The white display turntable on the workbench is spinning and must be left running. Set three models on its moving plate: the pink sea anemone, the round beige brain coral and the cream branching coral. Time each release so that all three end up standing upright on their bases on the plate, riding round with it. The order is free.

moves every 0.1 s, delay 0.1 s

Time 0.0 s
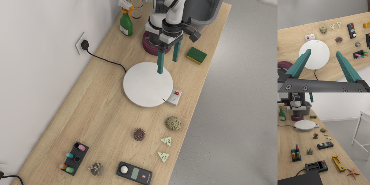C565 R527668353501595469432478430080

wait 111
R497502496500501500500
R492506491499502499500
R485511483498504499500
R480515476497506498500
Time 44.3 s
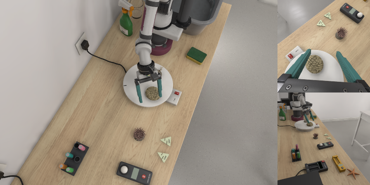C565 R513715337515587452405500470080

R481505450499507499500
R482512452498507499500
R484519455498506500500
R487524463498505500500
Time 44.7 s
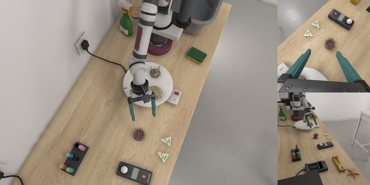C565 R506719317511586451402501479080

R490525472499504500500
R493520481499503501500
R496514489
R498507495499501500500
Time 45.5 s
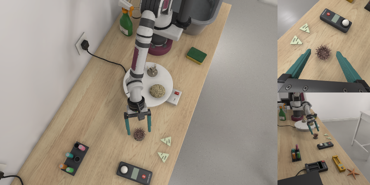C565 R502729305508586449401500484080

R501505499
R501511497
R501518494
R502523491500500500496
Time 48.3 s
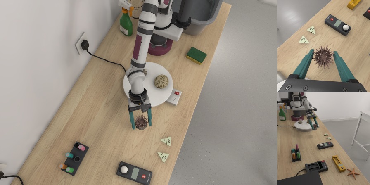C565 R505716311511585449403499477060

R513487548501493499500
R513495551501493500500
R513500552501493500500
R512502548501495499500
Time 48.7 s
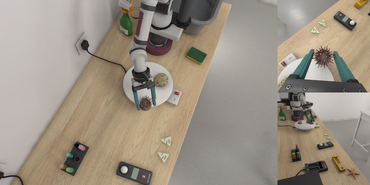C565 R510711331516585450405499468060

R511501542501496499500
R509502531501497500500
R506502520501498500500
R503501510
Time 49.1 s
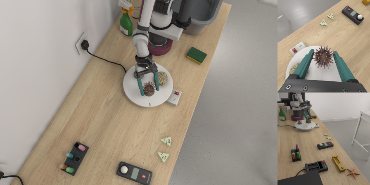C565 R514711347519585451407499463060

R501501504
hold
hold
hold
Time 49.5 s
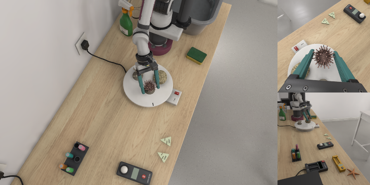C565 R514711349519586452407500463060

hold
hold
hold
R500504500
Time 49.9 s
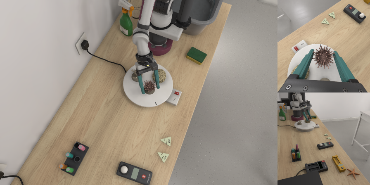C565 R514711349519586452407500463060

R500510500
R499521500
R500529500
R502530501
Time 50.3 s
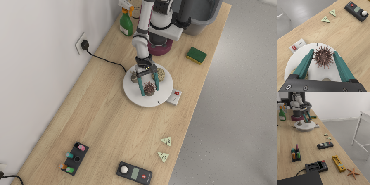C565 R514718348519585452407500463060

R504526501
R504517501
R504509501
R505504501
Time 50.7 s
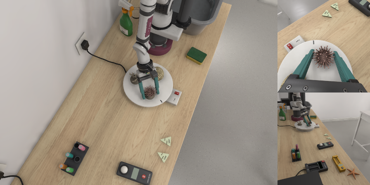C565 R516727349519586452407500463060

R505501501500500500520
R505500501
R505500501
R505500501
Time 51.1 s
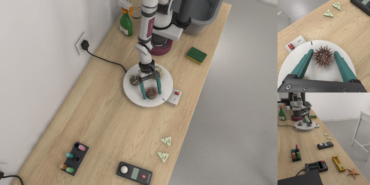C565 R518728349519586452407500463073

R505498501
R504494501
R504487502
R505474502
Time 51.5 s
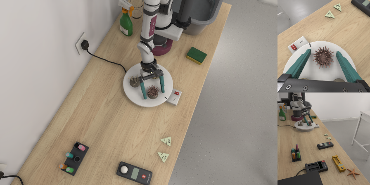C565 R520726350519586452407500463080

R506462501499499499500
R506453498497495496500
R506449495496491494500
R504453492500488497500
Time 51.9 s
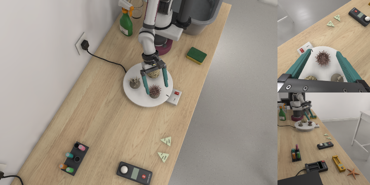C565 R522709349524583450409502459080

R501461489503487502500
R499474490503490504500
R498484492502494503500
R499492496
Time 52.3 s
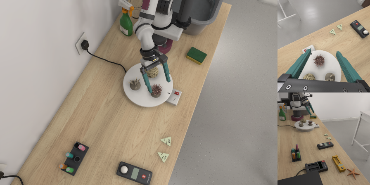C565 R522695346529585456416501445080

hold
hold
R500500499
hold
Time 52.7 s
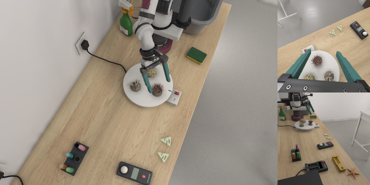C565 R522693345529586457417501444080

R500500500500500501500
hold
hold
hold
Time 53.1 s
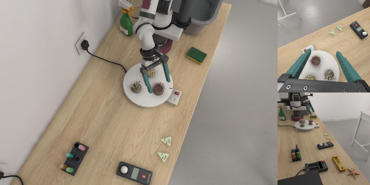C565 R522693345528586457417500444080

hold
hold
hold
hold
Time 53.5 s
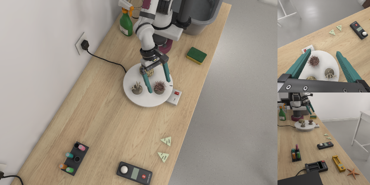C565 R522693345528586457417500444080

hold
hold
hold
hold
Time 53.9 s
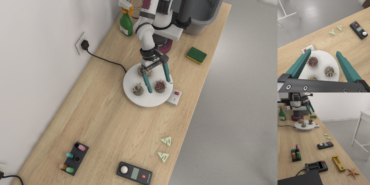C565 R522693345528586457417500444080

hold
hold
hold
hold
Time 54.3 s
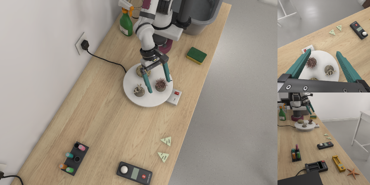C565 R522693345528586457417500444080

hold
hold
hold
hold
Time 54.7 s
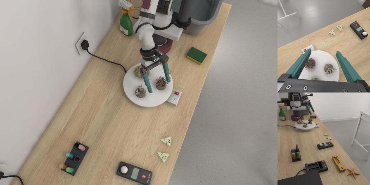C565 R522693345528586457417500444080

hold
hold
hold
hold
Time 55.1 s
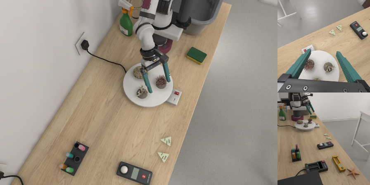C565 R522693345528586457417500444080

hold
hold
hold
hold
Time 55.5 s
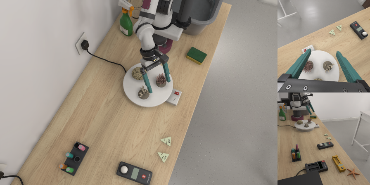C565 R522693345528586457417500444080

hold
hold
hold
hold
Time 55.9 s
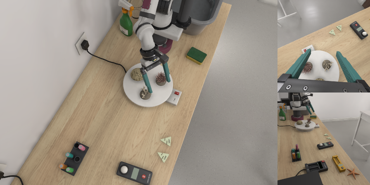C565 R522693345528586457417500444080

hold
hold
hold
hold
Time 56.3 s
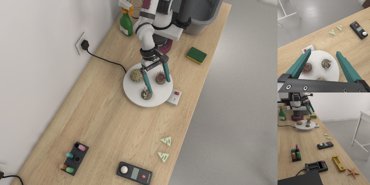C565 R522693345528586457417500444080

done
